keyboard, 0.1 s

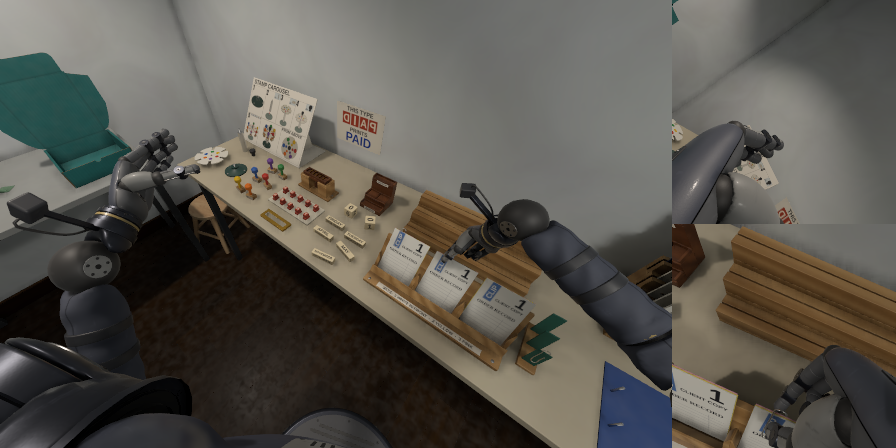R 285 526 373, -48 87 -8, 59 39 71, 3, tips 15 33 124, 16 59 126, 6 44 69, -10 40 61, -22 39 55. L -283 244 398, 74 -16 66, 68 13 -73, 96, tips 15 12 123, 21 -106 124, 4 -106 125, -13 -107 122, -28 -104 102. Camera 682, 0 74 68, 100 0 0

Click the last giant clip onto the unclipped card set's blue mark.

R> d3 r7 w2 middle 0 0 1 ring 0 0 2 little 0 0 1
